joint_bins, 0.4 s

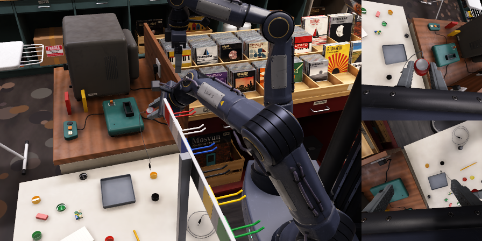R joints -15 8 -26 66 -17 102 -15, 401 -384 541, 0 0 -100, 0 100 0, 110. L joints -36 41 26 83 -63 43 -91, 486 -212 450, 59 -43 -69, -11 -89 45, 29. Torso joints 569. Base. Camera 445 637 1052, -5 -80 -60, -100 4 3

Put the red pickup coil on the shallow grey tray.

128 128 128 128 128 128 128 255 129 162 123 93 111 128 70 49 128 128 128 128
